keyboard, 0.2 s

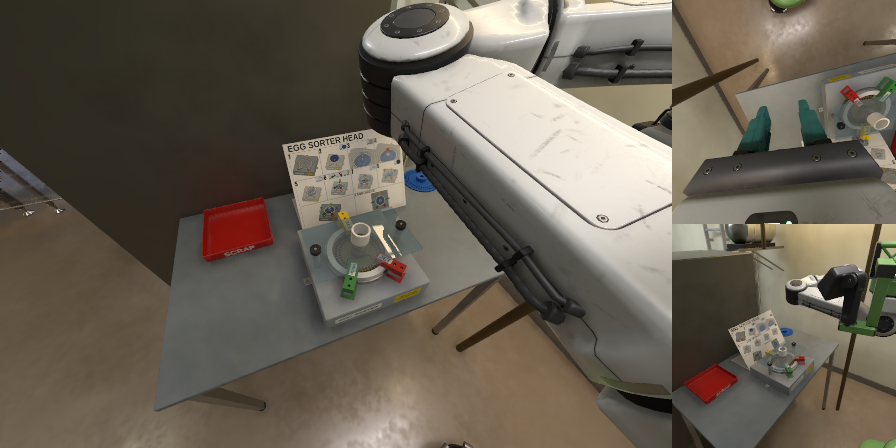R 418 244 252, 1 100 -1, -96 1 -28, 41. Base. Camera 1443, 0 75 66, 100 0 0

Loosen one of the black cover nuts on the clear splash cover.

> a36 f22 w23 e2
